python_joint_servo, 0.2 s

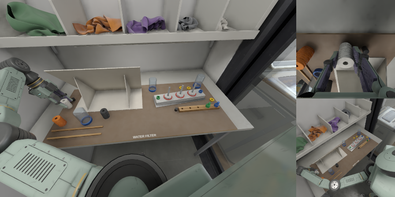R joints -56 97 87 51 70 103 -70, 787 265 854, -10 -28 -95, 95 -32 0, 36. Torso joints 579. Base. Head -24 47. Camera 229 -32 1308, 62 -28 -73, -41 -91 0
arm.servo_j([-0.969, 1.694, 1.515, 0.893, 1.224, 1.803, -1.229])
arm.gripper.move(0.036)
torso.move(0.579)
base.move(0.000, 0.000, 0.000)
head.move(-0.421, 0.821)

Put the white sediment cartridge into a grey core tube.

arm.servo_j([-1.022, 1.736, 1.494, 0.944, 1.207, 1.828, -1.248])
arm.gripper.move(0.030)
